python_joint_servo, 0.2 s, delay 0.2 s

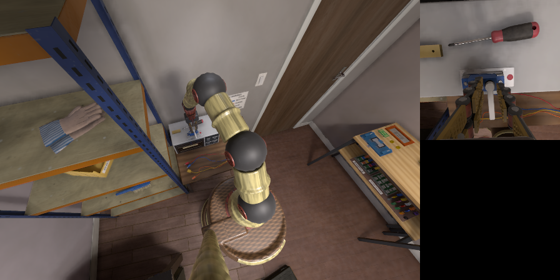R joints -10 37 32 75 0 35 10, 658 108 82, -1 -1 -100, 0 -100 1, 24. Torso joints 439. Base. Camera 43 174 1002, 46 -15 -88, -30 -95 0
arm.servo_j([-0.172, 0.648, 0.566, 1.311, -0.009, 0.617, 0.180])
arm.gripper.move(0.024)
torso.move(0.439)
base.move(0.000, 0.000, 0.000)

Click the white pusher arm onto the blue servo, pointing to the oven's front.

arm.servo_j([-0.172, 0.662, 0.571, 1.305, -0.009, 0.605, 0.181])
